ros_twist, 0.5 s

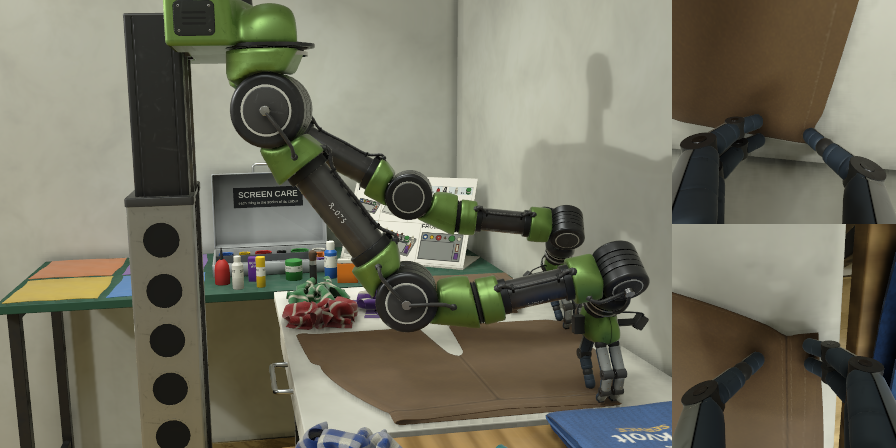R 632 -282 819, 3 -2 -100, 0 -100 2, 42, tips 0 -30 146, 12 29 147, -12 29 146. L 750 107 819, 15 -3 -99, 0 100 -3, 42, tips 0 30 145, 12 -31 146, -12 -28 147. Base. Camera 23 -1421 1326, 13 98 -17, 99 -14 -2

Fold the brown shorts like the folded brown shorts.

right_twist: {linear: {x: 0.001, y: 0.011, z: 0.001}, angular: {x: 0.00, y: 0.00, z: 0.00}}
right_gripper: {position: 0.026}
right_thumb: {thumb_x: 0.000, thumb_y: 0.011, thumb_z: 0.000}
right_index: {index_x: 0.000, index_y: -0.013, index_z: 0.000}
right_middle: {middle_x: 0.000, middle_y: -0.012, middle_z: 0.000}
left_twist: {linear: {x: 0.000, y: -0.012, z: 0.000}, angular: {x: 0.00, y: 0.00, z: 0.00}}
left_gripper: {position: 0.026}
left_thumb: {thumb_x: 0.000, thumb_y: -0.013, thumb_z: 0.000}
left_index: {index_x: 0.000, index_y: 0.007, index_z: 0.000}
left_middle: {middle_x: 0.000, middle_y: 0.015, middle_z: 0.000}
cmd_vel: {linear: {x: 0.000, y: 0.000}, angular: {z: 0.000}}
